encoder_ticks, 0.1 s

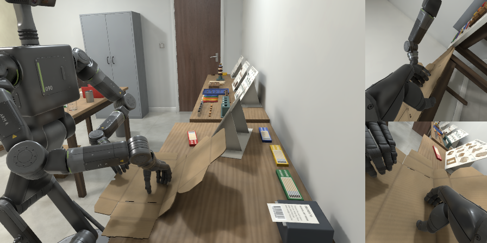R joints 40 20 -46 71 70 -68 -53, 479 -65 17, -4 1 -100, 18 98 0, 56, tips 15 11 124, 21 82 125, 4 81 124, -12 83 122, -28 85 110. L joints 31 33 -101 111 -58 -57 86, 312 -19 29, 61 -24 -75, -54 58 -62, 48, tips 17 -14 124, 21 -76 125, 4 -77 125, -12 -77 122, -28 -79 109. Torso joints 378. Base. Camera 811 -826 535, -25 92 -31, 97 25 -4
2498,2273,1525,2851,2847,1279,1442,56,15,11,124,21,82,125,4,81,124,-12,83,122,-28,85,110,2396,2425,903,3309,1384,1398,3031,48,17,-14,124,21,-76,125,4,-77,125,-12,-77,122,-28,-79,109,378,0,0,2048

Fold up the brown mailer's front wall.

2492,2271,1525,2838,2849,1284,1432,56,15,12,124,21,82,125,3,83,126,-12,84,122,-27,84,109,2412,2379,989,3380,1647,1255,2909,48,15,-16,124,21,-78,125,4,-79,125,-12,-79,122,-28,-81,109,378,0,0,2048
